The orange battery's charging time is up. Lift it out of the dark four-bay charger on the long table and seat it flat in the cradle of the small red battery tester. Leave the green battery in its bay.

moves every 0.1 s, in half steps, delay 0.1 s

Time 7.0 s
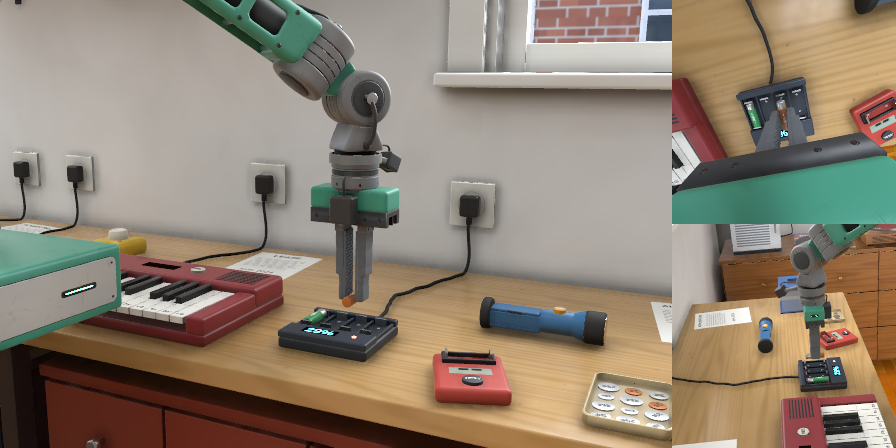C511 R510573490500600500590500456013e437453455

hold
R500500497
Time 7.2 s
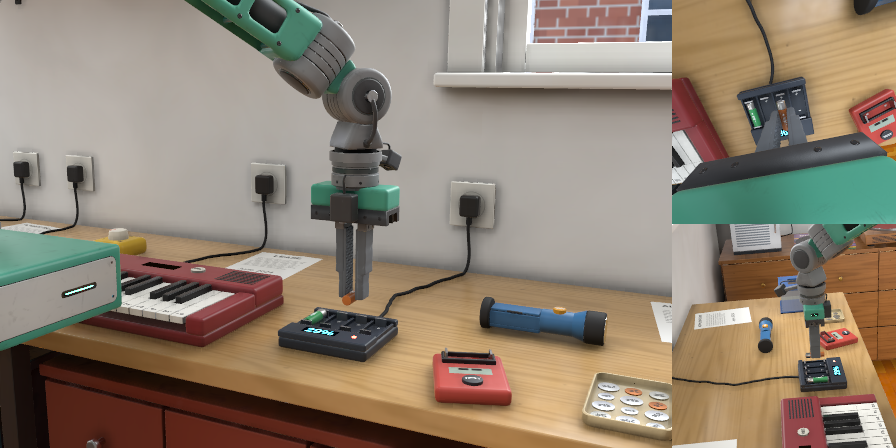C511 R510573490500600500590500456013e437453455

R504494493500506500500
R507488487501512499500
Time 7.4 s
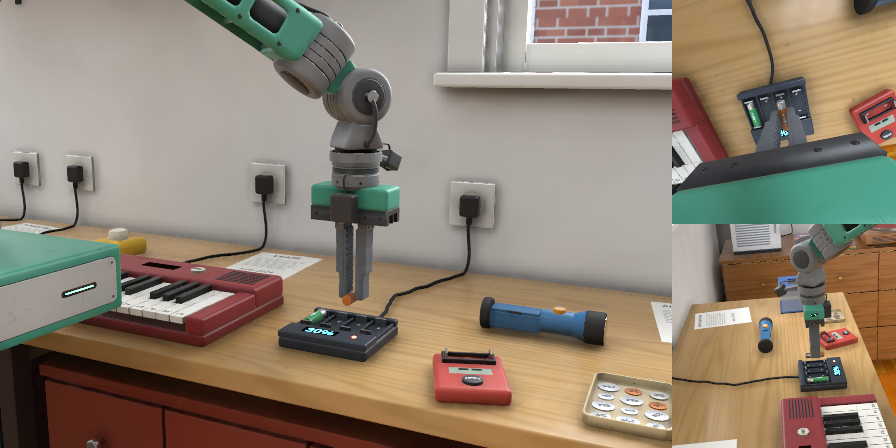C511 R510573490500600500590500456013e437453455

R517484480500522497500
R524482474500528497500
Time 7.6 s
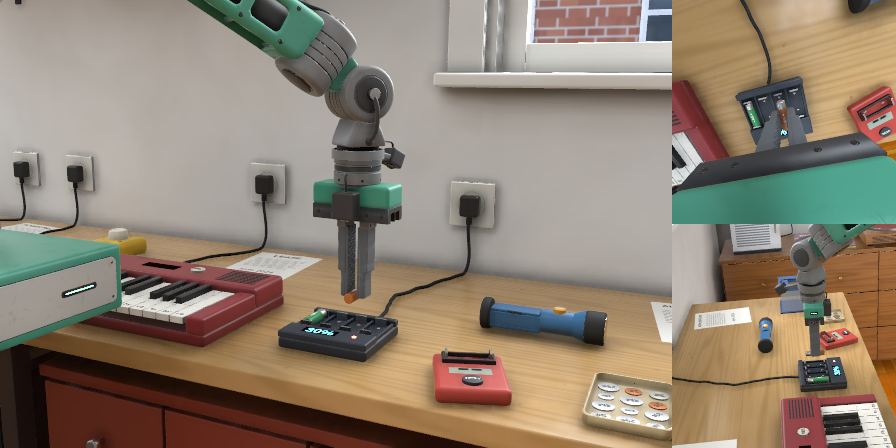C511 R511572489500600500588500452013e437453454

R532484469500534497500
R535486464500538494500
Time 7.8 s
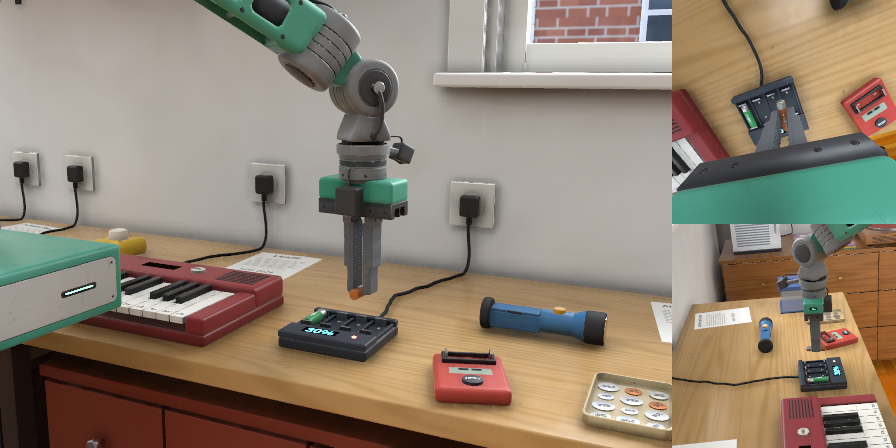C511 R514570487501600500583499444013e437452453

R536490460500540494500
R539492460500540494500
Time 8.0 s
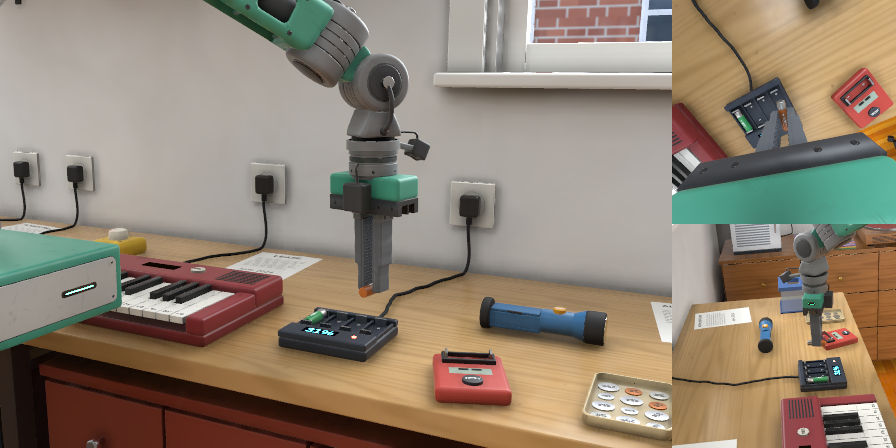C511 R517568483502600500574498433013e438453452

R539496460500538494500
R540498461502540493500
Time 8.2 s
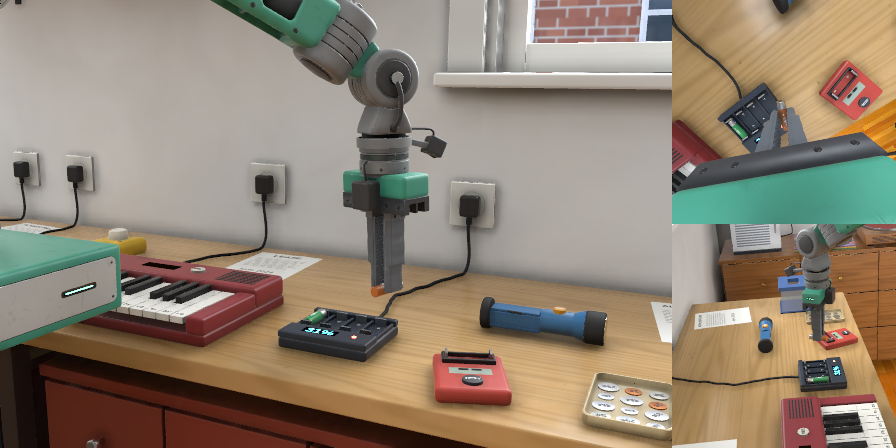C511 R521567479504600499564497423013e440453451

R539500460503540494500
R539504460503540494500
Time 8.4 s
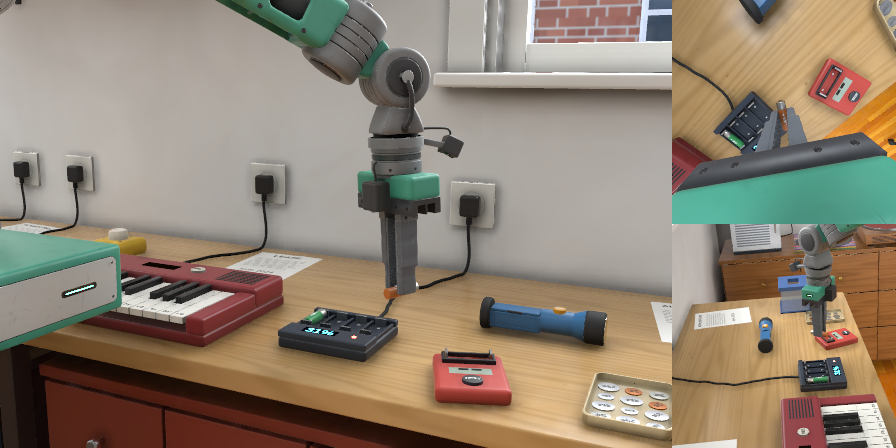C511 R526567476506600499552496415013e441454449

R537508461503538494500
R539510462502538493500
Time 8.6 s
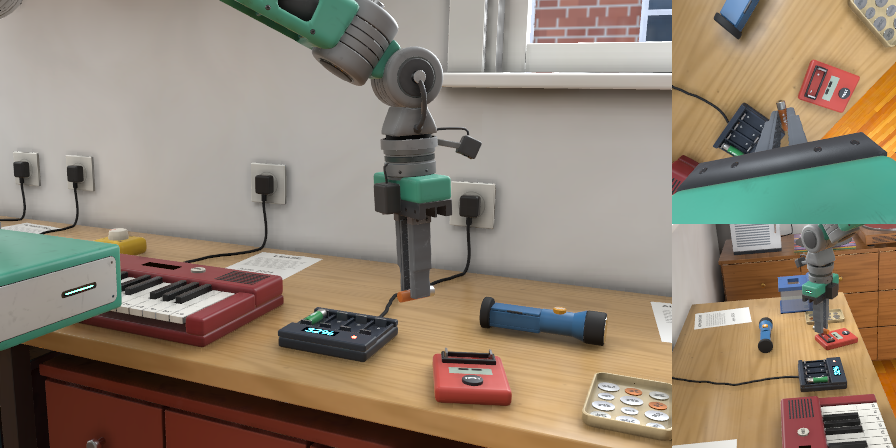C511 R530567472507600499539496408013e443456448

R537514461503540494500
R535518464503538494500
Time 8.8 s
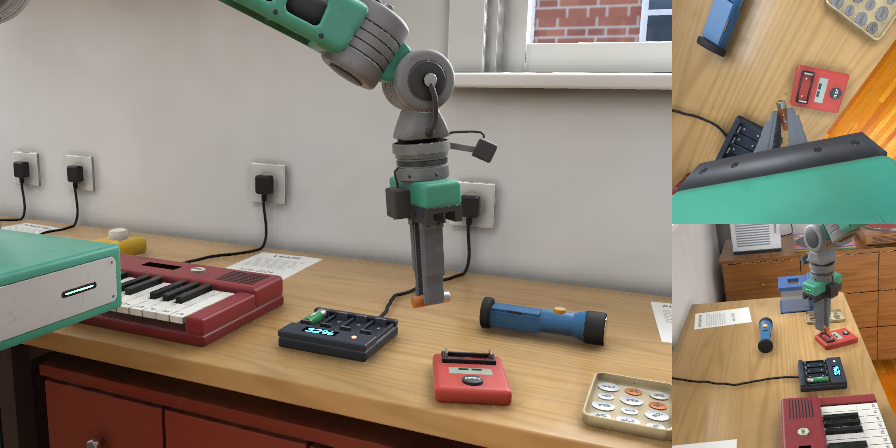C511 R535568468509600499526497404013e445458447

R532518467503534494500
R526520472503530494500
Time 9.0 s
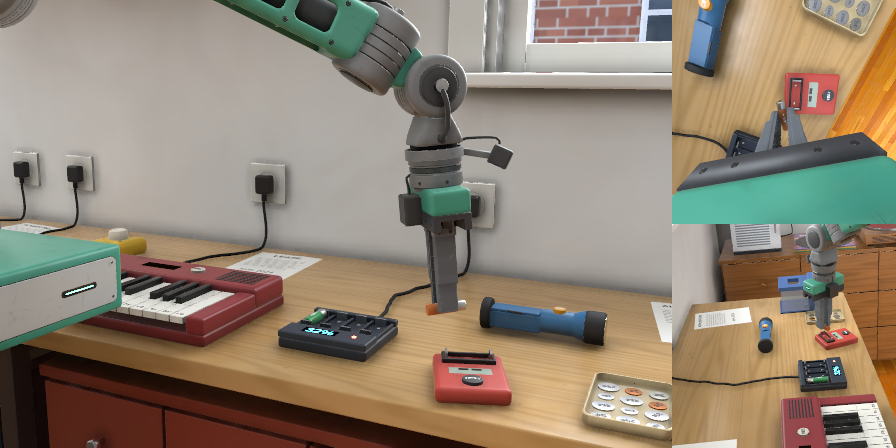C511 R539570465511599499512497401013e448460446

R520520478503526494500
R514518483503520494500
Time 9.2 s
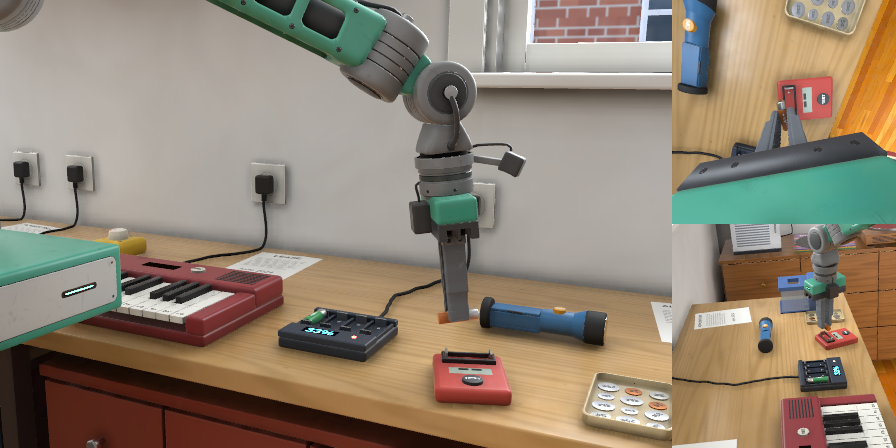C511 R542572462512599498501498400013e450462445

R506514489503514497500
R503510492501508499500
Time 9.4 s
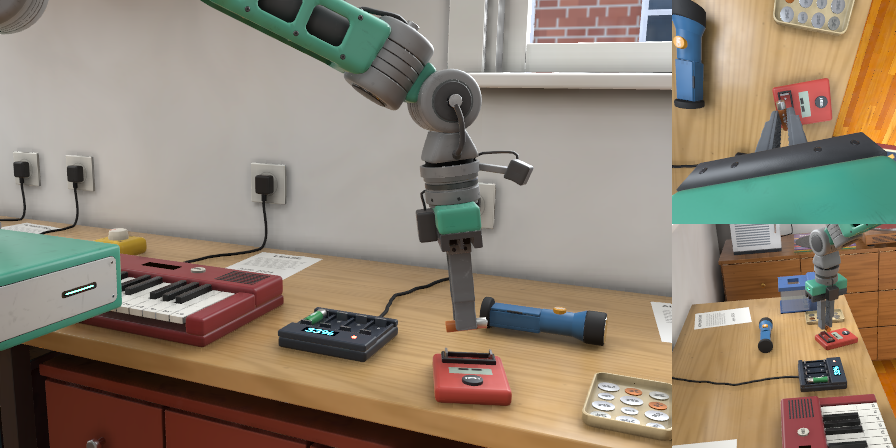C511 R544574461514599498493499400013e451463445

hold
R500502497500502500500
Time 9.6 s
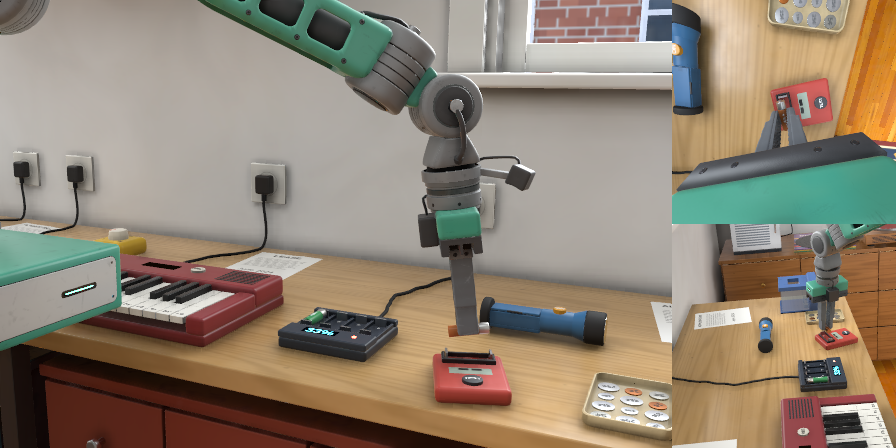C511 R544575460514599499490500400013e451464444

hold
hold
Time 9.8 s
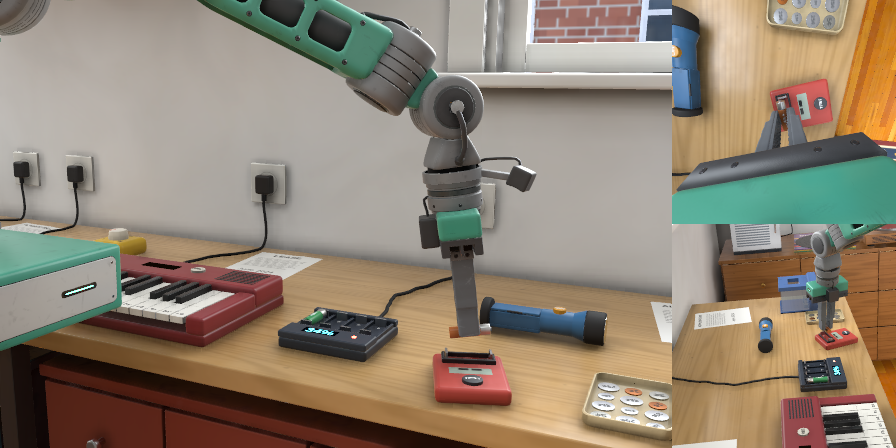C511 R544575460514599498489500401013e451464444

R500506494
R500510492
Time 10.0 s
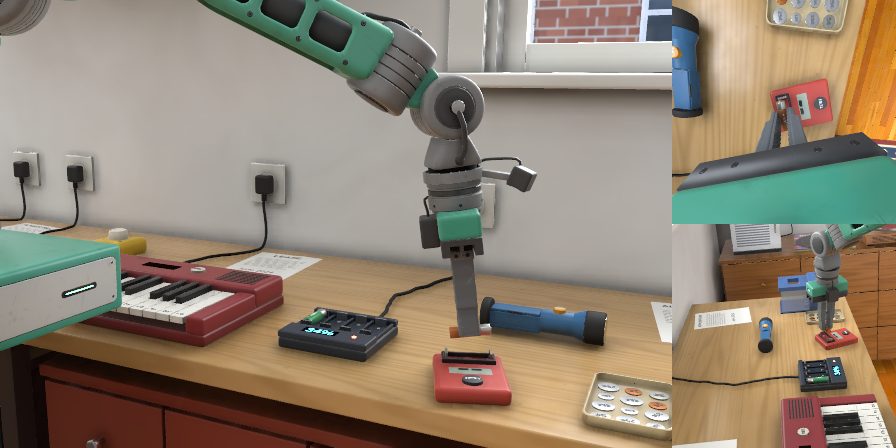C511 R544575460514599498489500401013e451464444

R500516492
R499520496
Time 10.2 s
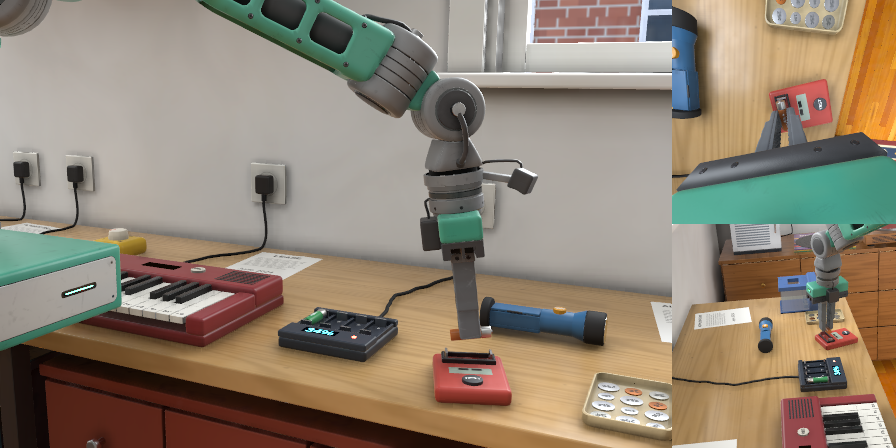C511 R545576459514599498489500401013e452465444

R497520497
R497514497
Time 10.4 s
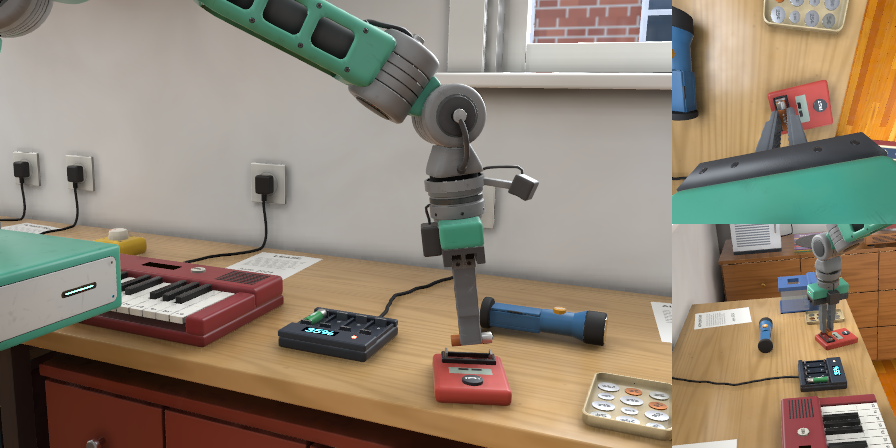C511 R545578459514599499489500401013e452466444

R494510497
R493506498
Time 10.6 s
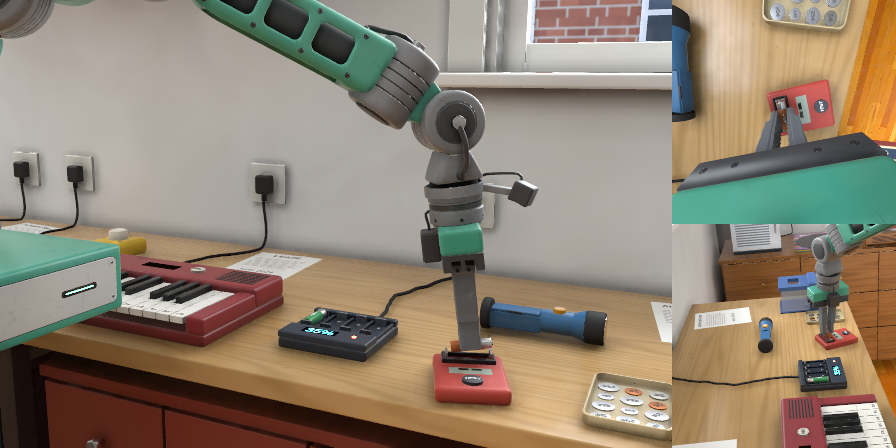C511 R545579459514599498489500401013e453467444

R493504498501500501500
R496502499501500504500
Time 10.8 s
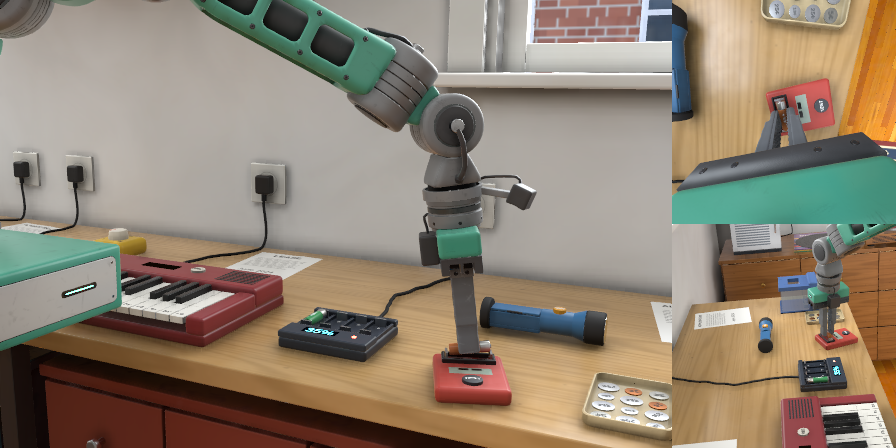C511 R544580459514599498489500401013e453466444

R497502497501500507500
R496504499501500510500
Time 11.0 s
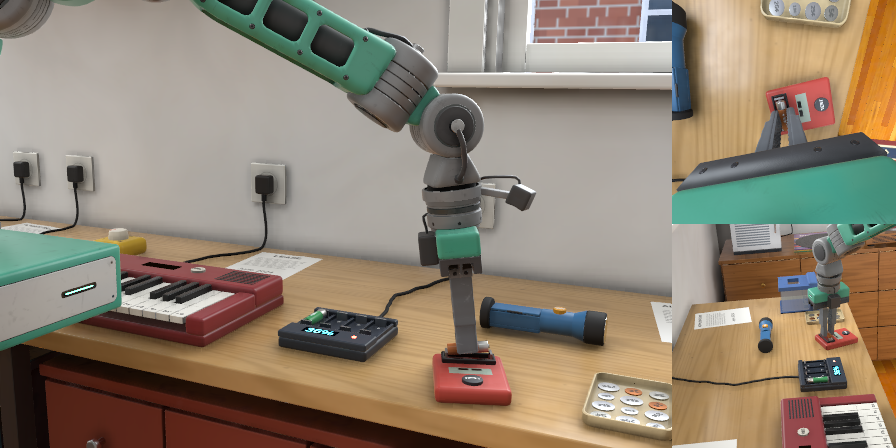C511 R544580459513599499489500401013e453467444

R497504497501500510500
R497506497501500510500
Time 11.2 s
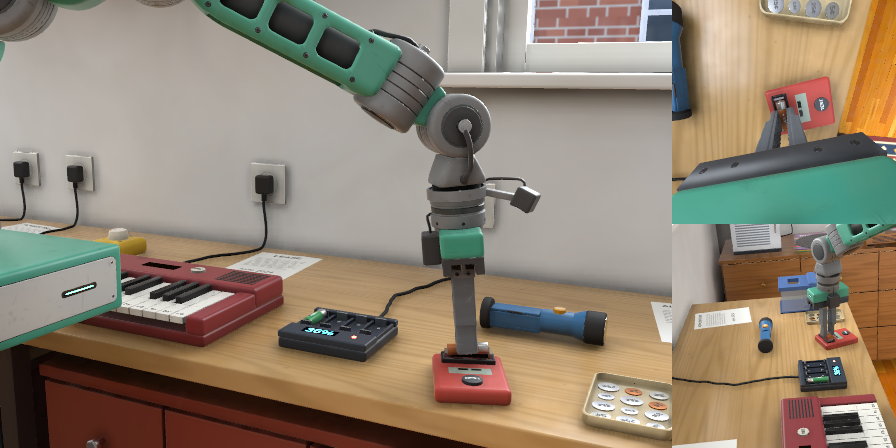C511 R544580459509600499489500401013e454468444

R497508497501500510500
R497510497501500510500
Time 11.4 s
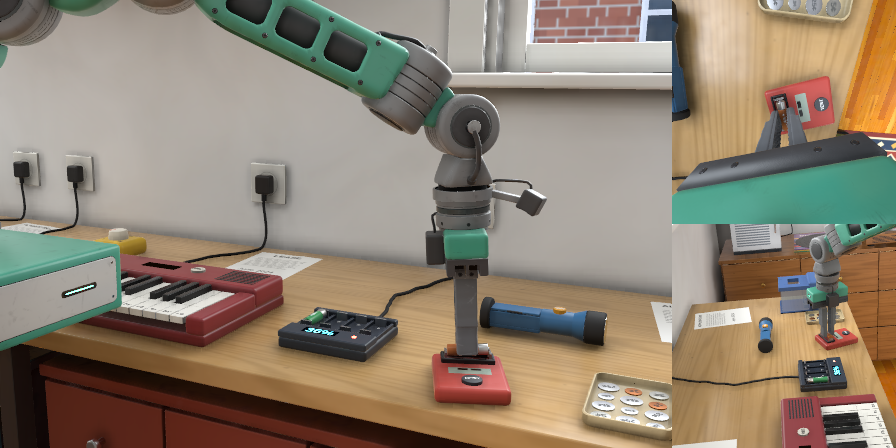C511 R544580459505600499489500401013e456470444

R499508499501500507500
R499506499
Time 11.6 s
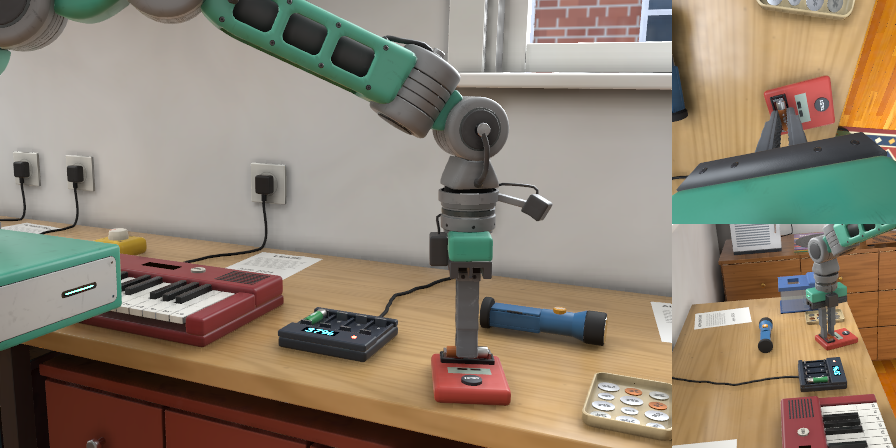C511 R544581459502600499489500401013e457473444

R497504500501500501500
hold
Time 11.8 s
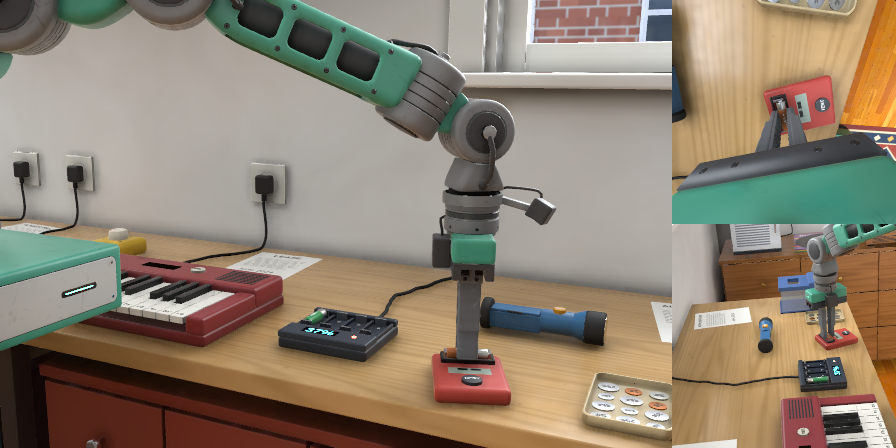C511 R544582459500600500489500401013e458474443

hold
hold
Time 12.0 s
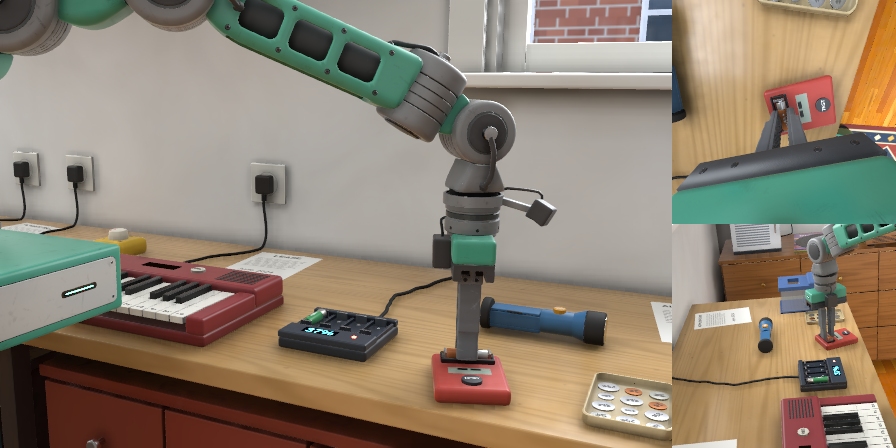C511 R544582459500600500489500401013e458474443

R497502497500500500517
hold
hold
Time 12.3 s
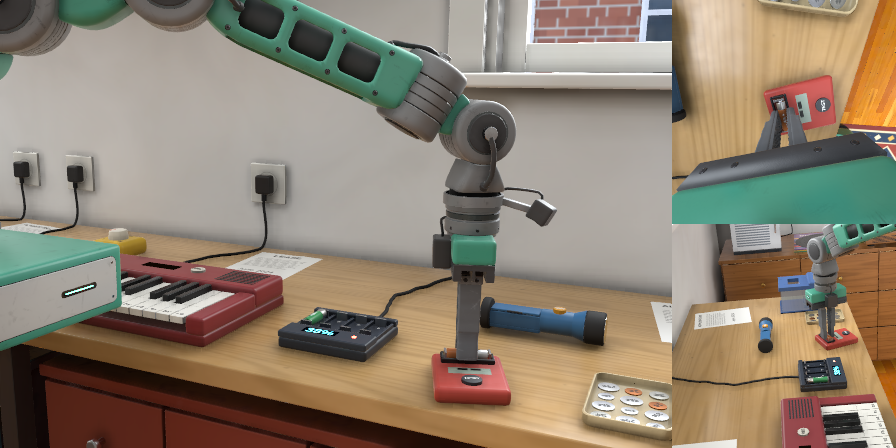C511 R543582459500600500489500401013e458474443

hold
hold
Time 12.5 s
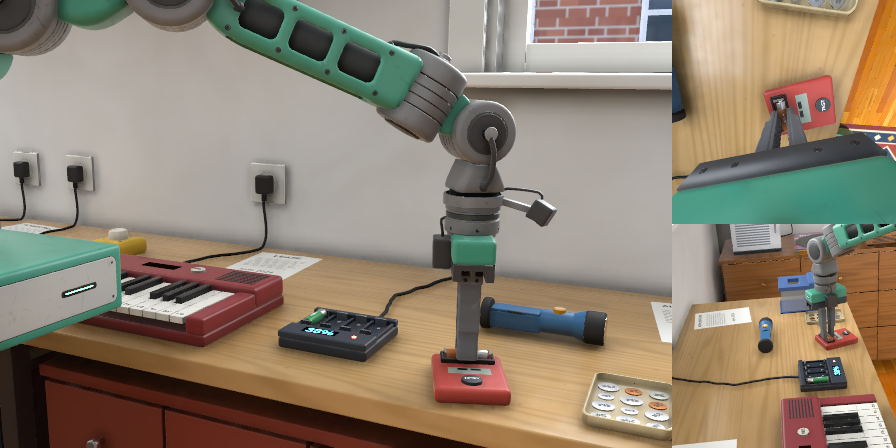C511 R543582459500600500489500401017e458474443

hold
hold
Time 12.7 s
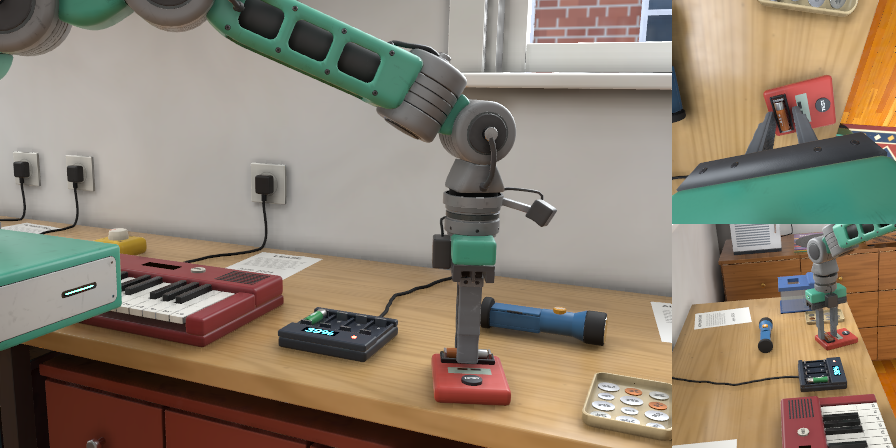C511 R543582459500600500489500401030e458474443

hold
R499496499
R499490499
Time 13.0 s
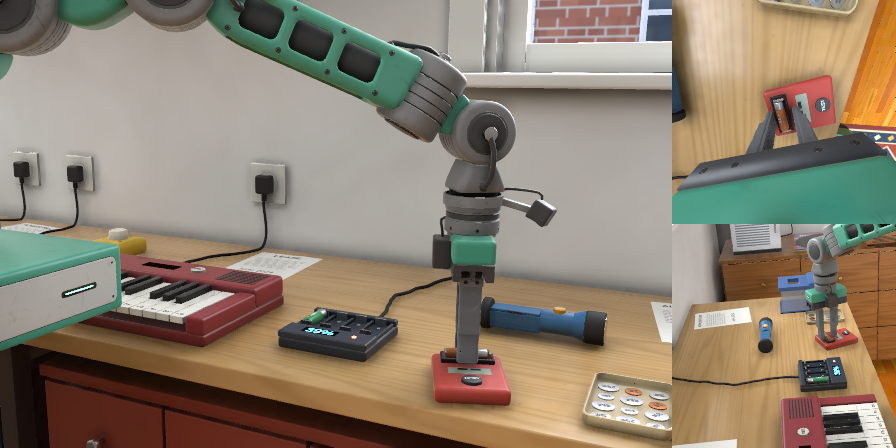C511 R543582459500600500489500401030e458475443

R499480499
R497470497
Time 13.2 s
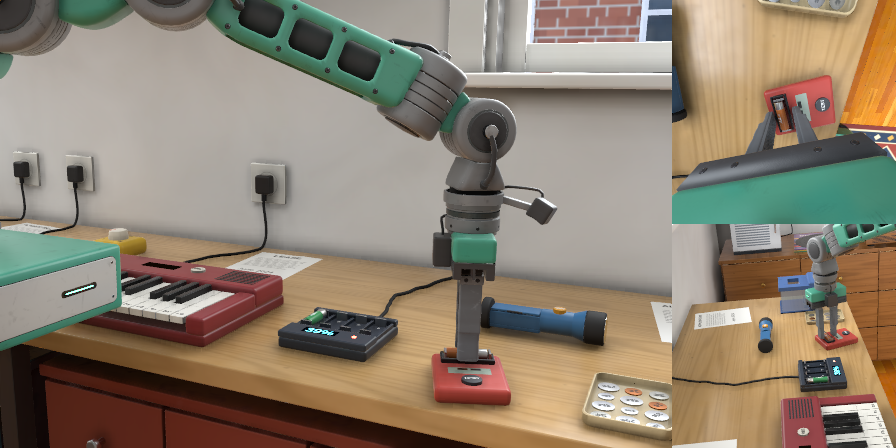C511 R544581459500600500489500401030e458474443

R497450497
R497430497
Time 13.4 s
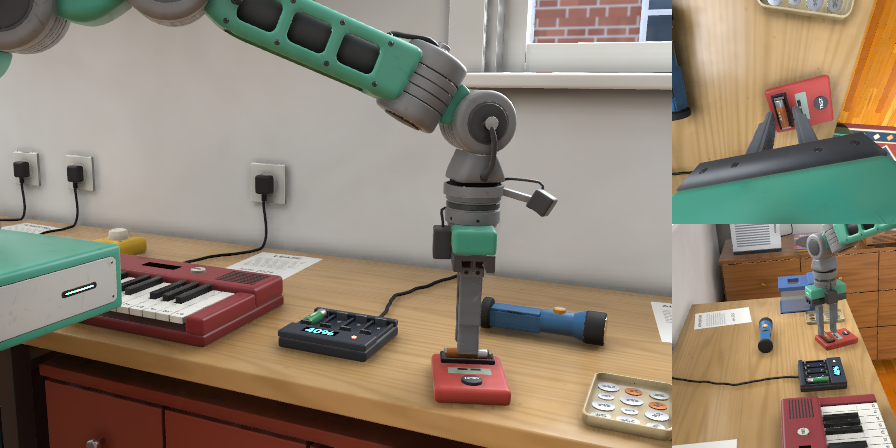C511 R544578459500600500489500401030e457473443

R497418497
R497416497
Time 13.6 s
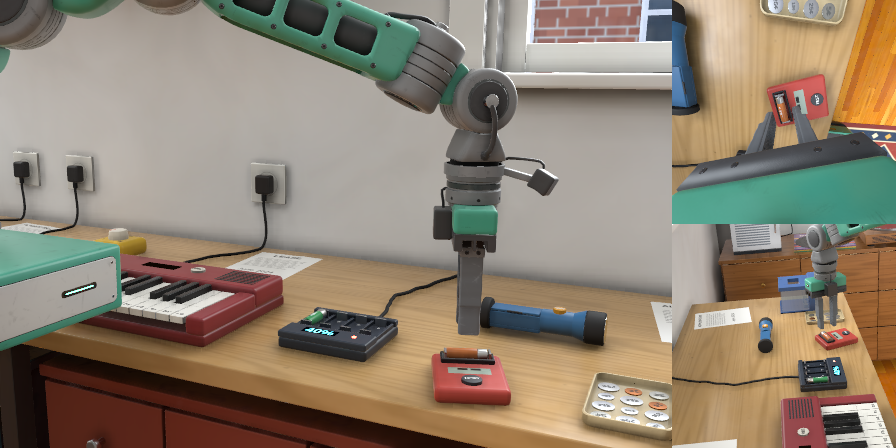C511 R544571459500600500489500401030e456469443

R499422499
R499430499
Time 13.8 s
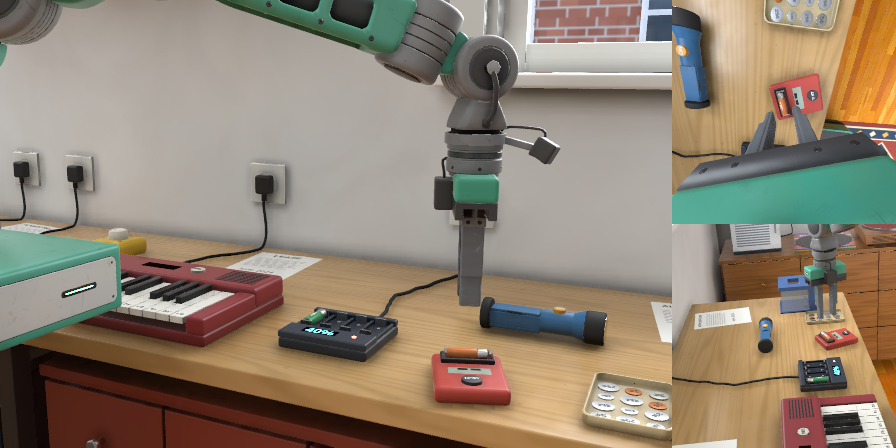C511 R544562459500600500489500401030e454465443

R497446497
R497462497
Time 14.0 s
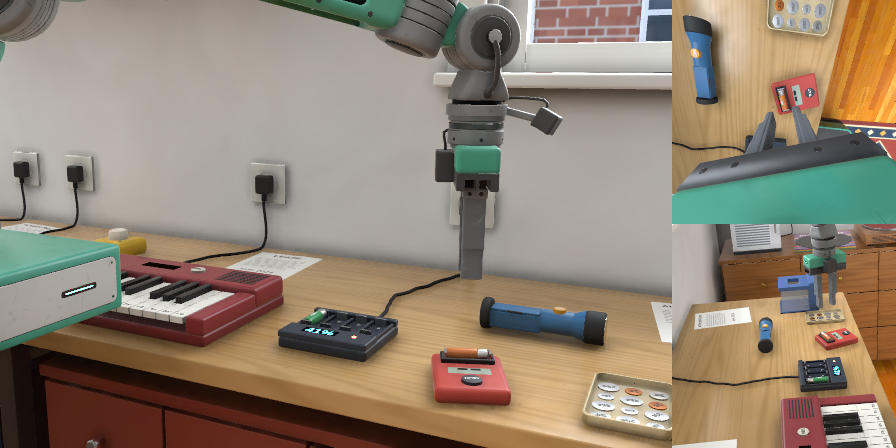C511 R544555459500600500489500401030e452463442

R497478497
hold
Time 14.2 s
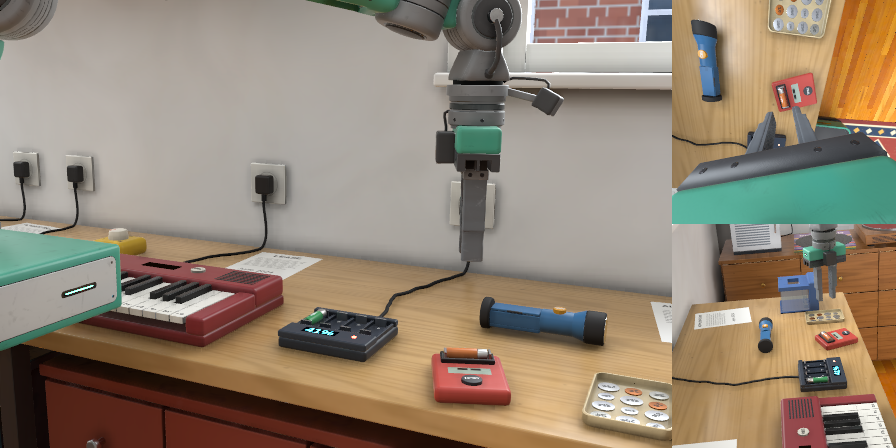C511 R544550459500600500489500401030e452462442

hold
hold
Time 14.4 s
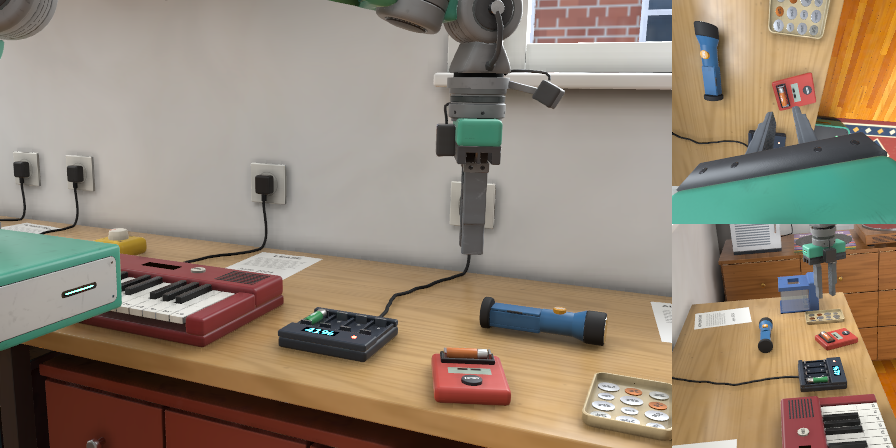C511 R544549459500600500489500401030e452461442

hold
hold
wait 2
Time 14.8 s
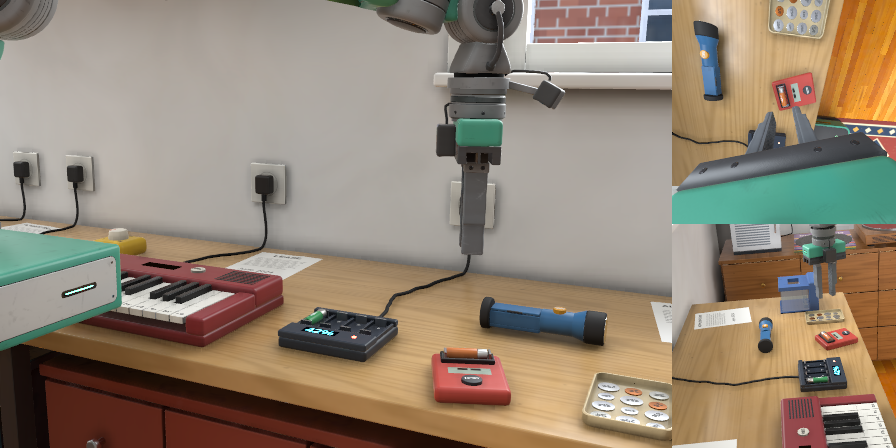C511 R544549459500600500489500401030e452461442

hold
hold
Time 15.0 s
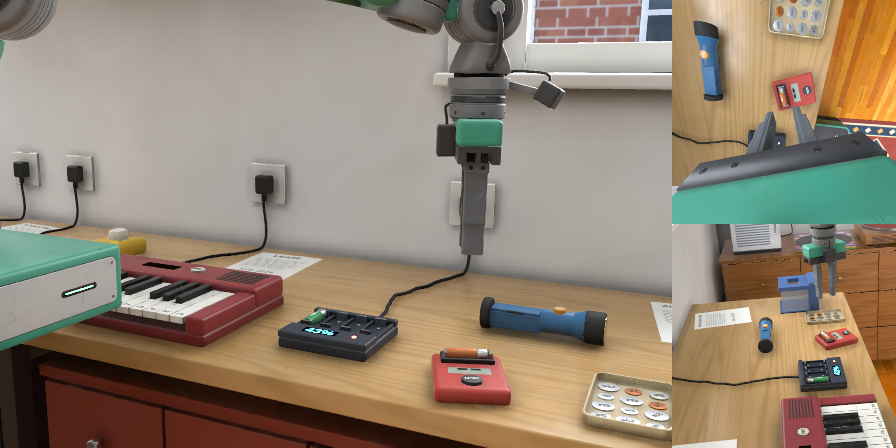C511 R544549459500600500489500401030e452461442

hold
hold
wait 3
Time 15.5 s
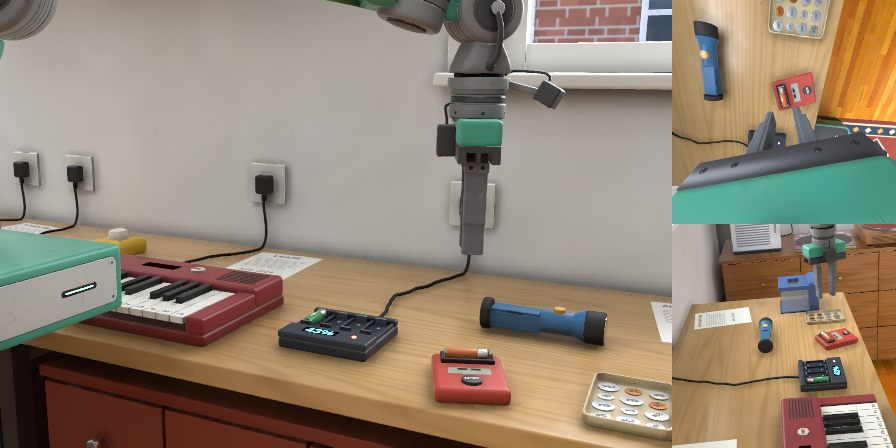C511 R544549459500600500489500401030e452461442

hold
hold
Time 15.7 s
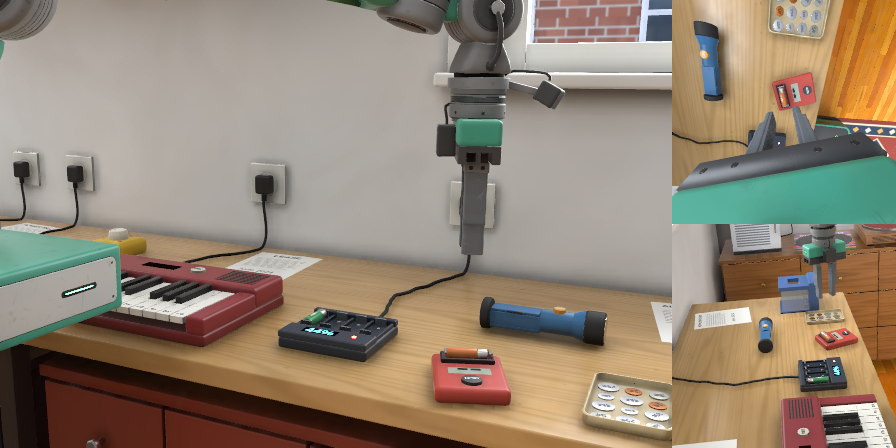C511 R544549459500600500489500401030e452461442

done
